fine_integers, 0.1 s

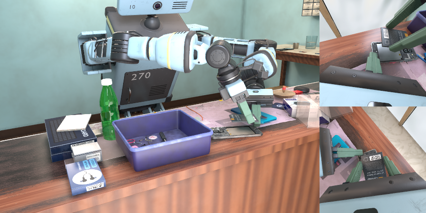R 685 79 64, 21 37 -90, 89 -46 1, 61. L 665 140 22, 65 -46 -60, -58 -81 -2, 0. Camera 1304 -478 366, -87 38 -31, 41 91 -4
68500,7901,6433,-24516,-14899,-5597,6133,66506,13985,2192,24729,-8080,12394,0

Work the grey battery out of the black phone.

68723,7931,6292,-24516,-14884,-5565,5568,66382,14187,-387,25201,-8178,11756,24
